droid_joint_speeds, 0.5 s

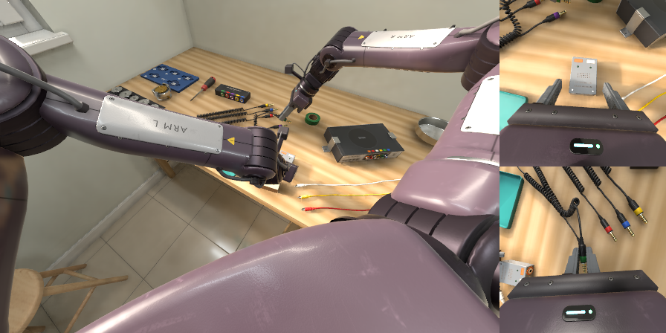R joints -48 122 31 86 -44 39 74, 564 -360 61, 21 42 -89, 79 -61 -10, 13. L joints 114 -13 -110 104 -42 -21 -25, 371 -247 42, 40 -52 -75, -79 -62 1, 80. Torso joints 571. Camera 121 -31 490, 52 -22 -82, -39 -92 0

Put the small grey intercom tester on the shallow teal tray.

[0.00, 0.00, 0.00, 0.00, 0.00, 0.00, 0.00, 1.00, -0.05, -0.03, -0.06, -0.02, 0.05, -0.03, -0.05, 0.27, 0.000]
